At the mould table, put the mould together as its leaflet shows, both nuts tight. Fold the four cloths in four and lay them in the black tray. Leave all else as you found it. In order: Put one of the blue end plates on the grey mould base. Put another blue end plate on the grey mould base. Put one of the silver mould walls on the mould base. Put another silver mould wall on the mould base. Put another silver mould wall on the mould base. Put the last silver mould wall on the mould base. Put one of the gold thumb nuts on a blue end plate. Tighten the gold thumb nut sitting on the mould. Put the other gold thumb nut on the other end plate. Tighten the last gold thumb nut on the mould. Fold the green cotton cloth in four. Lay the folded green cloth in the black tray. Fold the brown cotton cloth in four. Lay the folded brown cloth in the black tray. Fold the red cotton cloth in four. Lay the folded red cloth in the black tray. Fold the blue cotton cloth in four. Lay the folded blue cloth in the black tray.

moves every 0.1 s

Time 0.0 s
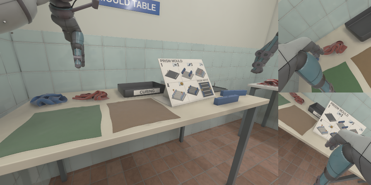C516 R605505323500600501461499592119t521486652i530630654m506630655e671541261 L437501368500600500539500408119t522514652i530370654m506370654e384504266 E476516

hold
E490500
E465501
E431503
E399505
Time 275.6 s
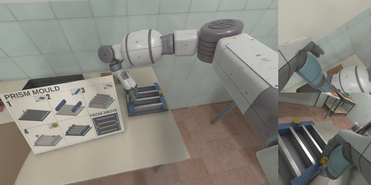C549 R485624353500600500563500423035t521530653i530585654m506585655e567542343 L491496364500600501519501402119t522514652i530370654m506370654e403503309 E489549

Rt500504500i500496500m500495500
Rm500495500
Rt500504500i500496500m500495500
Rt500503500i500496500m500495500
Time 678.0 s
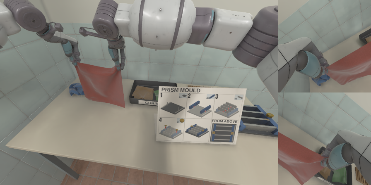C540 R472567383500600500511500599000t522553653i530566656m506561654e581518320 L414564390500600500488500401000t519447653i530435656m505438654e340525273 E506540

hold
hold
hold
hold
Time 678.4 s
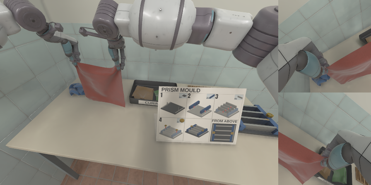C540 R472567383500600500511500599000t522553653i530566656m506561654e581518320 L414563390500600500488500401000t519447653i530435655m505438653e340525274 E506540

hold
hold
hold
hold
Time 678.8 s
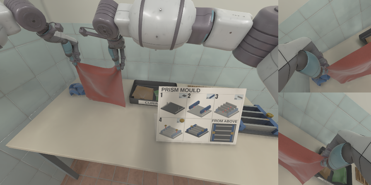C540 R472567383500600500511500599000t522553653i530566656m506561654e581518320 L414563390500600500488500401000t519447653i530435655m505437654e340525274 E506540

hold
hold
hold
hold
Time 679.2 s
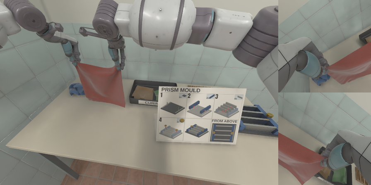C540 R472567383500600500511500599000t522553653i530566656m506561654e581518320 L414563390500600500488500401000t520447653i530435656m505438654e340525273 E506540

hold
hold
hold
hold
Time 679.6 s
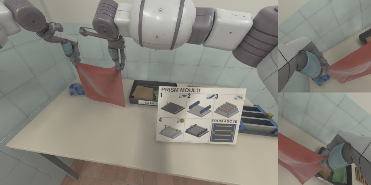C540 R472567383500600500511500599000t522553653i530566656m506561654e581518320 L414563390500600500488500401000t520447653i529435656m505438654e340525273 E506540

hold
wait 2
R499501505 L498501505
R498502510e494497501 L496502511
R497503516e491498502 L493503517
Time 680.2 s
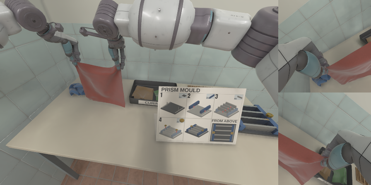C540 R472567385500600500511500599000t522553653i530566656m506561654e580518321 L413564392500600500489500401000t520447653i529435656m505438654e341525275 E506540

R496503520 L492503520
R495503523 L490504522
R496504523 L490505523
R497508518 L492508518
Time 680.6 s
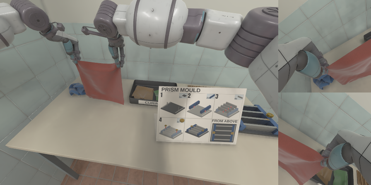C540 R470568393500600500511500599000t522553653i530566656m506561654e575519322 L410565400500600500488500401000t520447653i529435656m505438654e343524279 E506540

R497513510 L494512511
R498518501 L496518501
R499520493 L497520493
R499519486e505506500 L498518486
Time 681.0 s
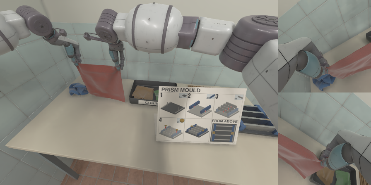C540 R469575394500600500511500599000t522553653i530566656m506561654e574523322 L408571402500600500489500401000t520447653i529435656m505438654e343527279 E506540

R499514481 L499514481
R498509477 L499510477
R499509474 L499509474e488504480
R499509474 L499509474
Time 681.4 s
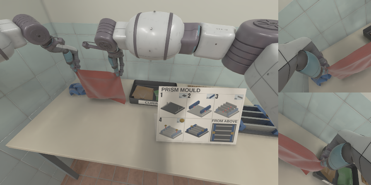C540 R469580386500600501511500599000t522553653i530566656m506561654e577524322 L407577393500600500489500401000t520447653i529435656m505438654e339530272 E506540

R499509475 L499509475
R499514476 L499513476
R499514478 L499514477
R499515478e503502500 L500515477
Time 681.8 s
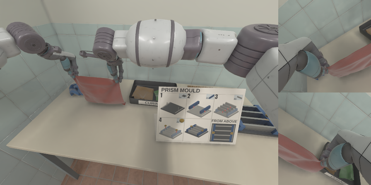C540 R468585377499600501511499599000t522553653i530566656m506561654e579527322 L407582384500600501489501401000t520447653i529435656m505438654e335533265 E506540

R499515478 L500515478e492506484
R500515477 L500515478
R500515478 L499515478
R500518478 L500518478
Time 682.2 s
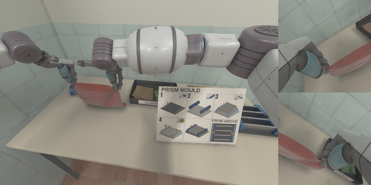C540 R468591367499600501511499599000t522553653i530566656m506561654e581528322 L407587375500600501489501401000t520447653i529435656m505438654e332535258 E506540

R500518480 L500518480
R500518480 L500518481
R500519481 L500519480
R500519480e498507501 L501519480
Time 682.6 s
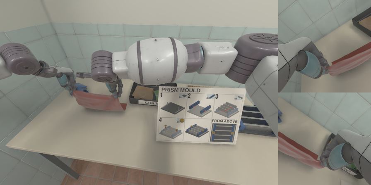C540 R468598359499600500511500599000t522553653i530566656m506561654e581532322 L407594367500600500488500401000t520447653i529435656m505438654e330538251 E506540

R500519480 L500519480
R500518480 L500518480
R500519481499500499500 L500519480
R501519481 L500519481
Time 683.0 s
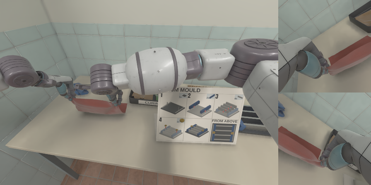C540 R468605351500600500511500599000t522553653i530566656m506561654e581536322 L407602358500600500489500401000t520447653i529435656m505438654e328541245 E506540

R501520481 L501519481
R500518482e498508501 L500518482
R500517483e497507501 L501518483
R500514486 L500515486
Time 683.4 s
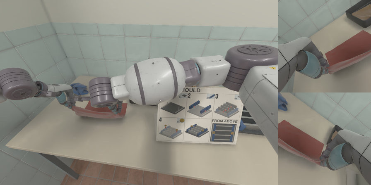C540 R468613344500600500511500599000t522553653i530566656m506561654e580539323 L407609351500600500489500401000t520447653i529435656m505438654e327543239 E506540

R500513488 L500513488
R500510491 L500509491
R500508493 L500507493
R500504496 L500504496
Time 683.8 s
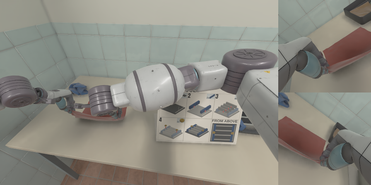C540 R468617340500600500511500599000t522553653i530566656m506561654e579542323 L407613347500600500489500401000t520447653i529435656m505438654e326543236 E506540

hold
hold
hold
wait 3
R500501504 L500501505
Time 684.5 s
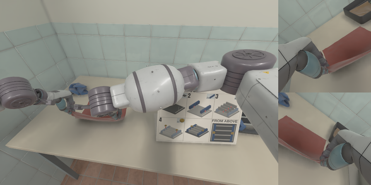C540 R468617340500600500511500599000t522553653i530566656m506561654e579543323 L407614347500600500489500401000t520447653i529435656m505438654e326544236 E506540

R501502510500500499500 L500502510
R501503516500500498500 L501503516
R501503519500501498500e496496501 L500504520
R500503521500500498500e495495501 L500504524
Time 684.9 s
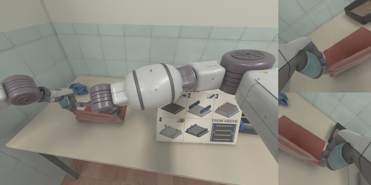C540 R468618345502600499512500599000t522553653i530566656m506561654e578542323 L407615352500600500488500401000t520447653i529435656m505438654e327543241 E506540

R500503523500500497500e495496501 L500504525
R501504523500500497500e495499501 L501505525
R501505523500500498500e495500501 L500506524e506495522
R501506522500500498500 L499508524
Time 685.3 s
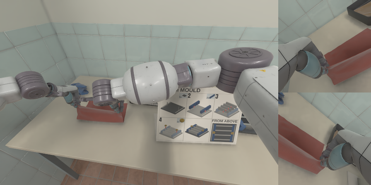C540 R469620354506600499512501599000t522553653i530566656m506561654e577542324 L407617362500600499489499401000t520447653i530435656m505438654e330542250 E506540

R501506522500500498500 L500507525
R501508521500500497500 L500510523
R501510522501500497500 L500510523
R501509522501500498500e493501501 L500511523
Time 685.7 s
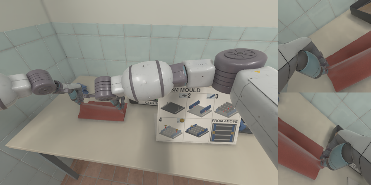C540 R469623363510599498512500599000t522553653i530567656m506561654e574543324 L408621372500600500488500401000t520447653i530435656m505438654e332541259 E506540

R501510521500500498500e493501501 L500511523
R501509521500500498500e493501501 L500511523
R501511520501500497500 L500513522
R502511521 L500513522
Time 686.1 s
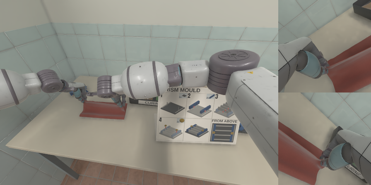C540 R470627371514599498512500599000t522553653i530567656m506561654e571544325 L408626381500600500489500401000t520447653i530435656m505438654e336541267 E506540

R502511520502500498500 L500512521
R502511518503500498500 L499512519
R501510516 L500511518
R501509514502499499500e494502501 L499510515
